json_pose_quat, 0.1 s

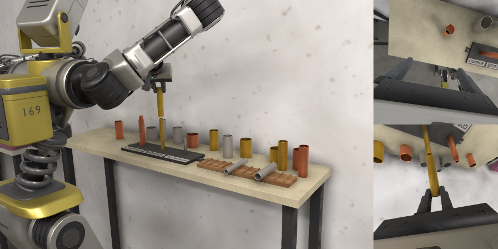R 446 -36 244, 62 41 -66, -56 83 0, 21. L 389 304 192, 18 0 -98, -2 -100 0, 110. Base. Camera -481 -879 393, 77 60 -22, 61 -79 -4
{"right": {"position": [0.446, -0.036, 0.244], "rotation": [0.393, -0.266, 0.872, 0.118], "gripper": 0.021}, "left": {"position": [0.389, 0.304, 0.192], "rotation": [0.001, 0.996, -0.010, 0.088], "gripper": 0.110}, "base": [0.000, 0.000, 0.000]}

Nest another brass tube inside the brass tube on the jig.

{"right": {"position": [0.446, -0.036, 0.232], "rotation": [0.391, -0.267, 0.873, 0.115], "gripper": 0.000}, "left": {"position": [0.389, 0.304, 0.191]}}
